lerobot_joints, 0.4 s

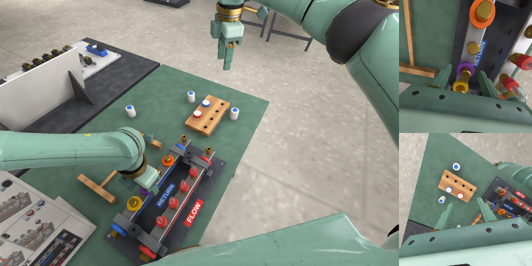R joints 96 22 -87 53 128 -117 -19, 601 -211 320, 1 -1 -100, -100 2 -1, 53. L joints 79 28 -108 113 94 -87 -108, 344 95 101, 0 0 -100, -68 -74 0, 63. Torso joints 451. Base. Camera 106 -17 631, 59 -14 -79, -23 -97 0
{"right_j1.pos": 96.2, "right_j2.pos": 22.1, "right_j3.pos": -86.8, "right_j4.pos": 52.8, "right_j5.pos": 128.3, "right_j6.pos": -116.8, "right_j7.pos": -19.2, "right_grip.pos": 48, "left_j1.pos": 79.2, "left_j2.pos": 28.5, "left_j3.pos": -108.2, "left_j4.pos": 112.9, "left_j5.pos": 93.9, "left_j6.pos": -86.6, "left_j7.pos": -107.7, "left_grip.pos": 57, "t1.pos": 451.1, "forward.pos": 0.0, "left.pos": 0.0, "turn_left.pos": 0.0}

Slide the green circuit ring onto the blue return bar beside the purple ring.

{"right_j1.pos": 96.2, "right_j2.pos": 22.1, "right_j3.pos": -86.8, "right_j4.pos": 52.9, "right_j5.pos": 128.3, "right_j6.pos": -116.8, "right_j7.pos": -19.2, "right_grip.pos": 48, "left_j1.pos": 91.7, "left_j2.pos": 29.6, "left_j3.pos": -105.6, "left_j4.pos": 118.9, "left_j5.pos": 110.4, "left_j6.pos": -92.3, "left_j7.pos": -97.6, "left_grip.pos": 57, "t1.pos": 451.1, "forward.pos": 0.0, "left.pos": 0.1, "turn_left.pos": 0.0}
